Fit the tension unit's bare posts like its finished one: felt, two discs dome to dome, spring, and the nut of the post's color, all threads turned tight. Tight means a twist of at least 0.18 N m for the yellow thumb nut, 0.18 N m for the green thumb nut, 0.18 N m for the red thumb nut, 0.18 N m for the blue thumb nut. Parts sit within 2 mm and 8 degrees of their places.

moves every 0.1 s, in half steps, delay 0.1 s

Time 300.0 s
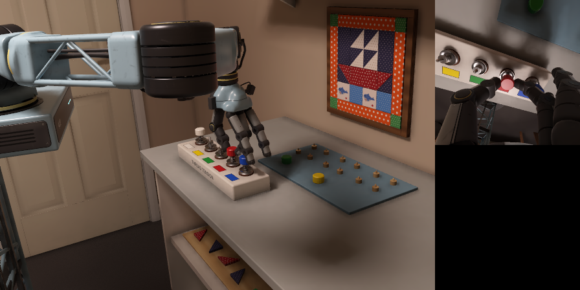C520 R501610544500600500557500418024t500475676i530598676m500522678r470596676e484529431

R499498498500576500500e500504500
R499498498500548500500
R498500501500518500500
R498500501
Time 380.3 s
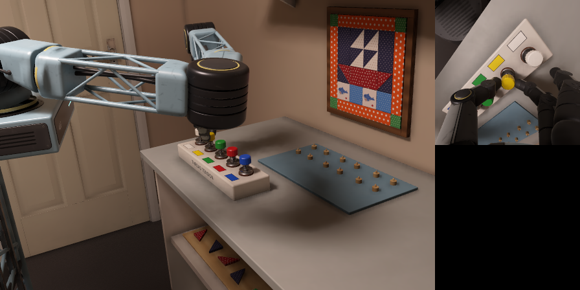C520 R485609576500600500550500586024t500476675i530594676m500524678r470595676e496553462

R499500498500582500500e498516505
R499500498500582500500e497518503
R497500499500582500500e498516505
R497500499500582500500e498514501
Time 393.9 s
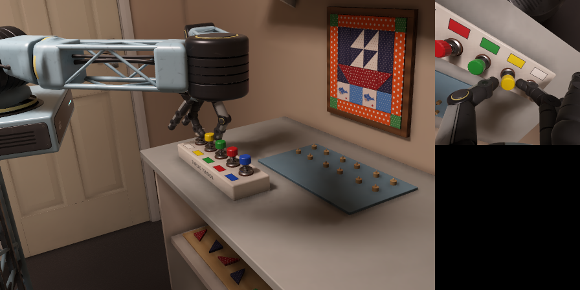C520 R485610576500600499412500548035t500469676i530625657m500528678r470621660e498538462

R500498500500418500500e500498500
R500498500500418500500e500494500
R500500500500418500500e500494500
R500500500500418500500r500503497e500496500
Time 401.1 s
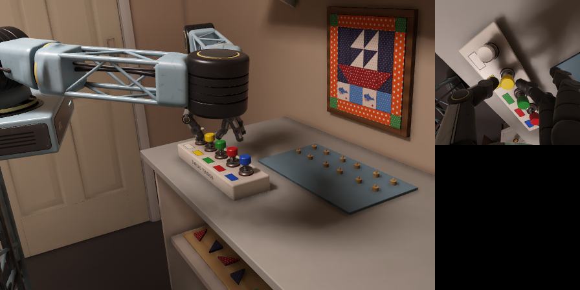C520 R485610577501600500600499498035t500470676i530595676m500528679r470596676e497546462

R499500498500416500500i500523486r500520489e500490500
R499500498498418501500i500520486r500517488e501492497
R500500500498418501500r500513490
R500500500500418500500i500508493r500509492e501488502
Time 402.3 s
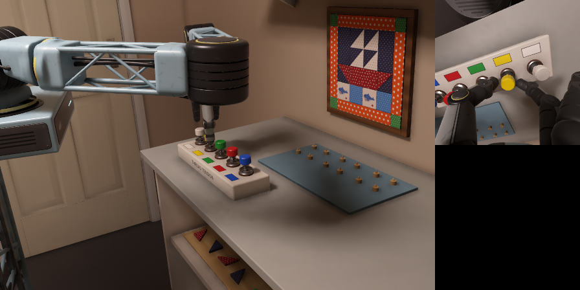C520 R485610576500600500476500597035t500470676i530624657m500528679r470624657e497540462

R502500499500418500500e500492500
R502500499500418500500e500492500
R500500500500418500500e500494500
R500500500500418500500e500496500
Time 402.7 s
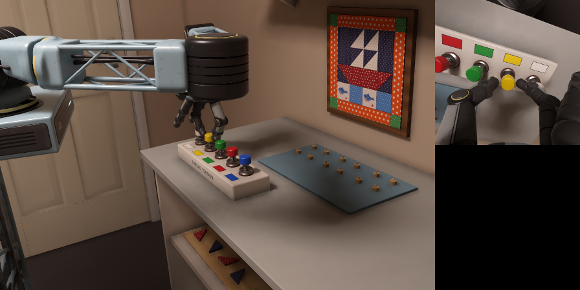C520 R485610576500600500425500566035t500470676i530624657m500528679r470624657e497539462

R500500500500418500500e500496500
R500500500500420500500e500496500
R500500500500420500500e501490502
R500500500500418500500e501490502
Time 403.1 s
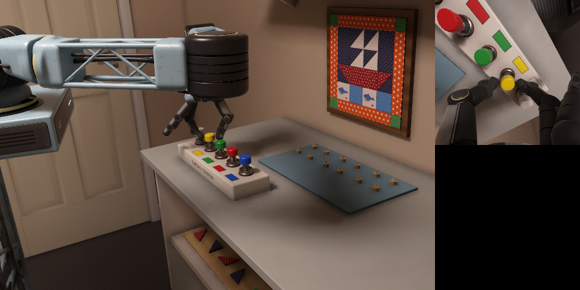C520 R485610576500600500401500512035t500470676i530624657m500528679r470624657e498537462

R500498500499418498500e501494502
R500498500499418498500e501494502
R500502500500418500500e500498500
R501500502500418500500e501492502
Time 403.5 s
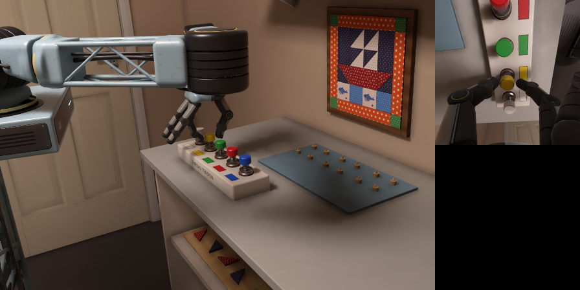C520 R485610576500600500412500453035t500470676i530624657m500528679r470624657e498536462

R500500500500418500500e500494500
R500500500500418500500e500492500
R500500500500418500500e500494500
R500500500500418500500e500498500
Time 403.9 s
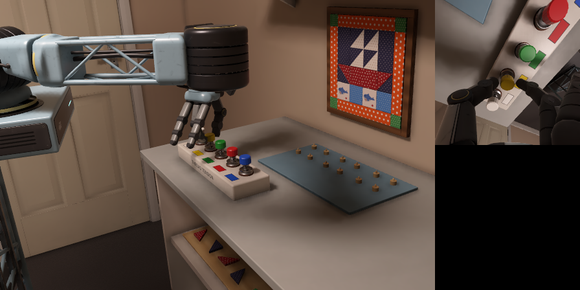C520 R485610576500600500454500411035t500470676i530624657m500528679r470624657e498535462

R498500501500424500500
R500500500500452500500e500498500
R500500500500482500500
hold
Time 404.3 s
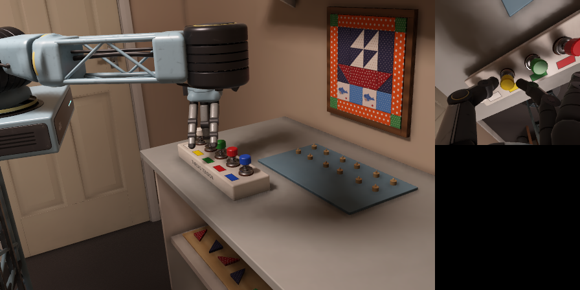C520 R485610577500600500489500401035t500470676i530624657m500528679r470624657e498535462

hold
R498500501500504500500t500503500m500497500
R500500500500508500500t500506500m500494500
R500500500500512500500
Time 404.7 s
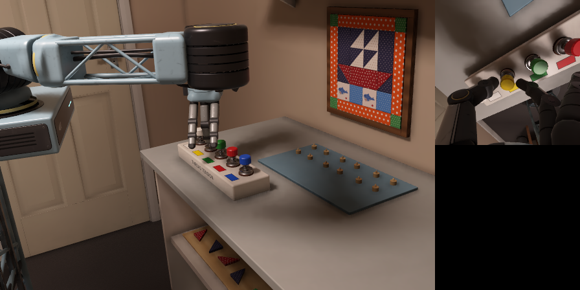C520 R485610577500600500487500401031t500471676i530624657m500526679r470624657e498534462

R500498500500520500500t500506500m500494500
R500500500500538500500t500502499m500498499e500502500
R499500498500556500500t500505498i500499501m500493497r500499501
R499500498500570500500t500508497i500496504m500487495r500493505
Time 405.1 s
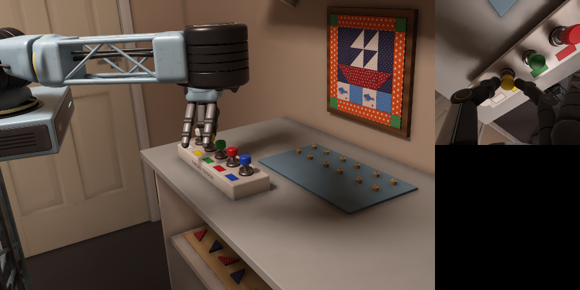C520 R485610577500600500461500408026t500474676i530624657m500524678r470624657e498534462

R499498498500578500500t500511496i500492507m500484494r500493506
R500498500500580500500i500491507m500485495r500492506
R500498500500580500500i500492506r500492506
R500498500500580500500i500492506r500492506
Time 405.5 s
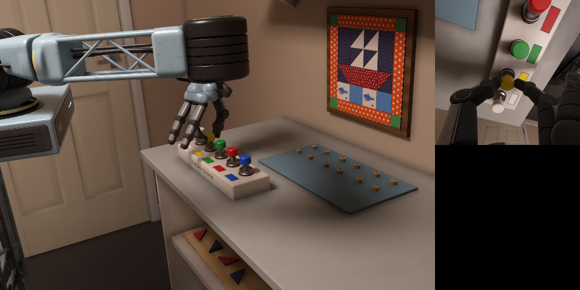C520 R485610577500600500417500444024t500475676i530615665m500522678r470616664e498530462

R499498498500580500500i500492505r500492505
R499498498500580500500i500492505r500492505
R499498498500580500500i500493504r500492505
R499498498500580500500i500492504r500492505
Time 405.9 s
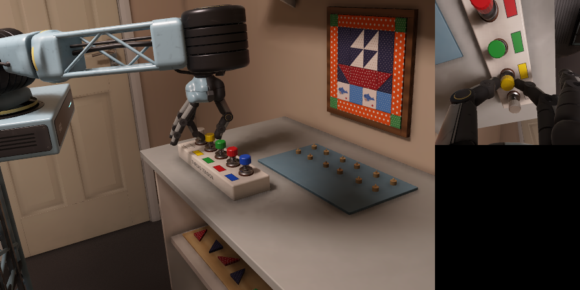C520 R485611576500600500400500500024t500475676i530606671m500522678r470606670e498526463

R499498498500580500500i500492504r500492505
R500498500500580500500
R499498498500580500500i500493503r500496502
R499498498500580500500
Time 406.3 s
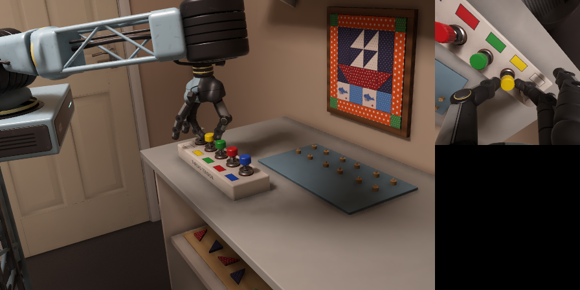C520 R485611577500600500417500556024t500475676i530598675m500523678r470599675e497521464

R499498498500582500500
R499498498500582500500r500498500
R499498498500580500500e503594486
R499498498500580500500r500498501e501688480
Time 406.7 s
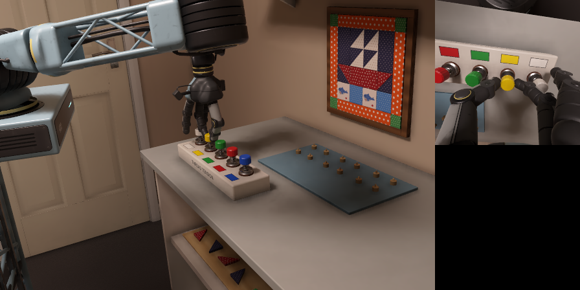C520 R485610577500600499459501591024t500475676i530595676m500523678r470596676e498521464

R499500498502588499500
R500500500500600500500e497594497
R500498500500598500500e497544499
R500498500500588500500e499518503
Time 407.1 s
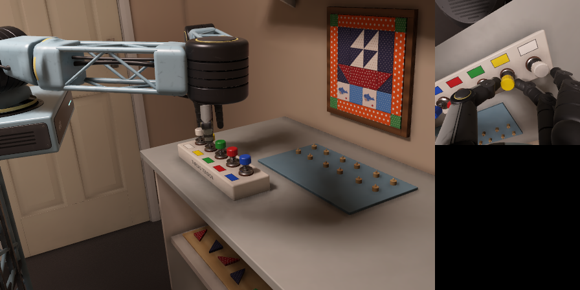C520 R485611577499600500520500598024t500475676i530595676m500523678r470595676e497542462

R498498501499582498500e501506502
R500498500500580500500e499508504
R500498500500580500500e499510504
R500498500500580500500e499510504
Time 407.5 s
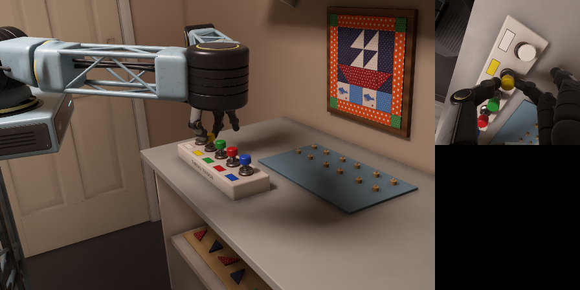C520 R485611577500600500572500570024t500475676i530595676m500523678r470595677e497544462

R500498500500580500500e499508504
R500498500500580500500e499510498
R500498500500580500500e499510498
R500498500500580500500e499510498
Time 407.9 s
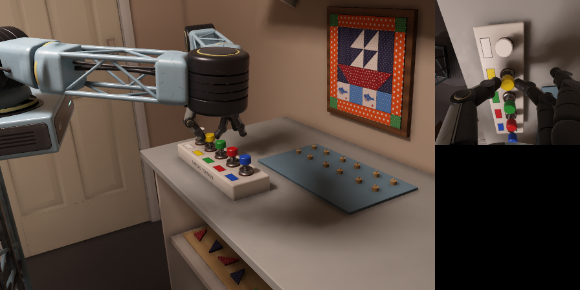C520 R485611577500600500598500518024t500475676i530595676m500523678r470595677e497546462

R499498498500580500500e499510503
R499498498500582500500e499510503
R500498500500582500500e499510498
R500498500500580500500e499514503
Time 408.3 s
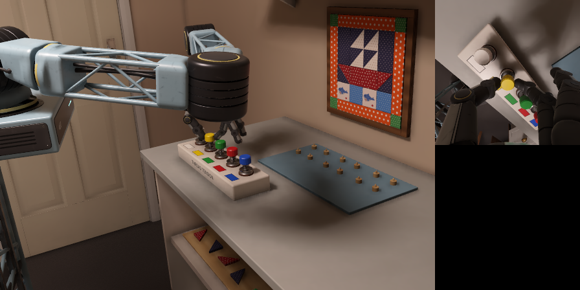C520 R485611577500600500591500459024t500475676i530595676m500523678r470595677e497549462

R499498498500580500500
R499498498500580500500e498512501
R499498498500574500500
R500498500500548500500e499510498
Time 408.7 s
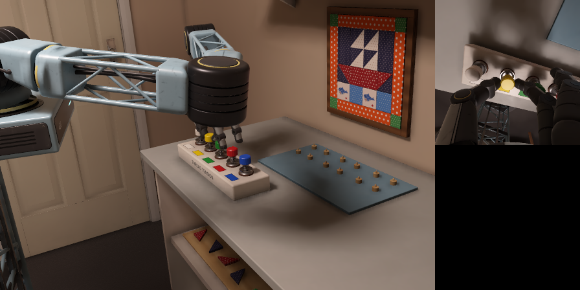C520 R485611577500600500555500416024t500475676i530595676m500523678r470595677e496551462

hold
hold
hold
R499498498500496500500t500505499m500492498
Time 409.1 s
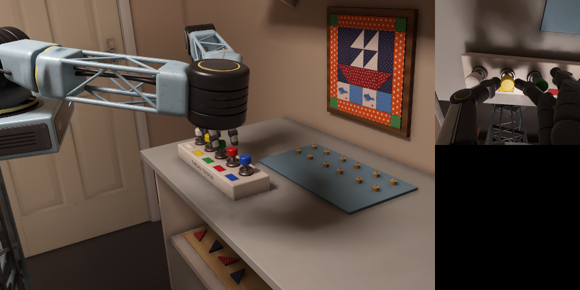C520 R485611577500600500548500412024t500475676i530595676m500523678r470595677e496552463

R499498498500490500500t500499500m500499500
R500498500500476500500m500501500
R500498500500458500500e501494502
R500500500500438500500t500499500m500501500e501492502
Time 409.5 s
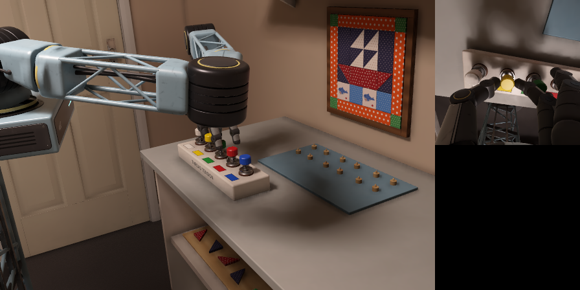C520 R485610577500600500562500422027t500473676i530595676m500524679r470595677e497550462

R500500500500424500500m500501500e501494496
R499500498500418500500t500496500m500504500
R497500499500418500500t500496499m500504499e501486497
R498498501500418500500t500497500i500505498r500505497e501490497
